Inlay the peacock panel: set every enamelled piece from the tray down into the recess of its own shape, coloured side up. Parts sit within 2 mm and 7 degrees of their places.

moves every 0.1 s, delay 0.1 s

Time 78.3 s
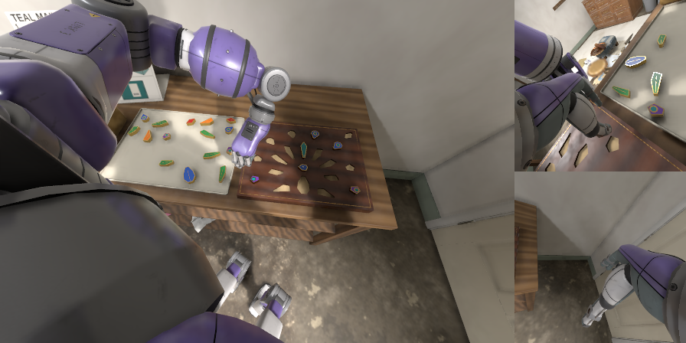C561 R619545244500600501572499569096t515488623i521606624m504606625r487607622e599524156 L489613321501600500556500583026t515481625i515425626m506456574r490460566e436536333 E537562

L441500505500486500500
L442500505499486500500
L442500504499485501500
L441500504500485501500
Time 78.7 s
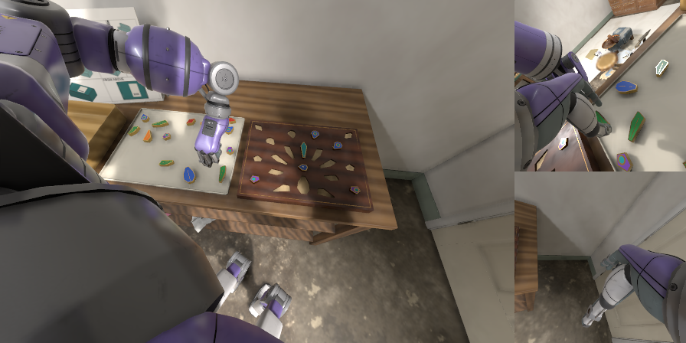C561 R619545244500600501572499569096t515488623i521606624m504606625r487607622e599524156 L461613323501600500535500594026t515481625i515425626m506456574r490460566e412534322 E537562

L442500504500486500500
L443501505500486500500
L450506504500488501500
L457512503500490501500
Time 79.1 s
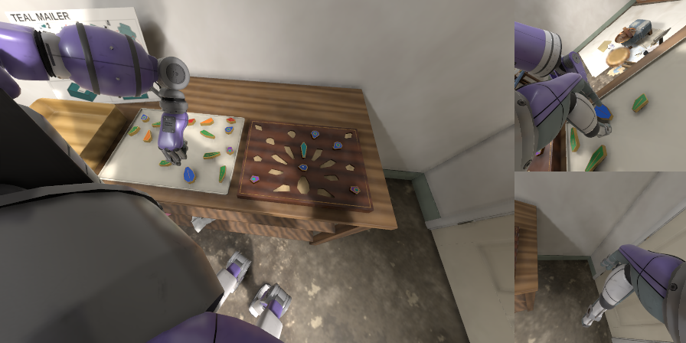C561 R619545244500600501572499569096t515488623i521606624m504606625r487607622e599524156 L439613324501600500516500599026t515481625i515425626m506456574r490460566e396529307 E537562

L467516503500492501500
L478517502500494501500
L488513501
L495507501501499500500
